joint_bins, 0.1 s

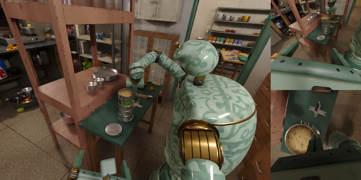R joints 119 40 -98 124 -133 129 107, 425 -208 226, 11 -32 -94, -95 -31 -1, 3. L joints -7 54 62 126 -87 106 -90, 337 353 339, 45 -80 -39, -87 -31 -38, 110. Torso joints 266. Base. Camera 212 531 689, 23 -83 -50, -95 -30 6

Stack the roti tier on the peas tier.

126 128 127 128 126 126 129 0 128 128 128 128 128 128 128 255 128 128 128 128
